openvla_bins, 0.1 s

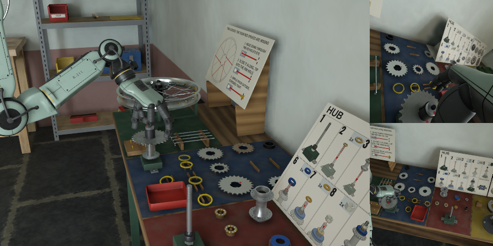R -105 16 1157, 2 92 38, 86 18 -48, 109, tips 19 -8 149, 31 120 150, 8 121 150, -13 48 80. Base. Camera 586, -1 -92 -38

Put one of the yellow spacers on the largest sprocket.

128 123 126 128 128 128 240 128 130 128 128 127 128 128 127 128 128 128 128 128 128 128
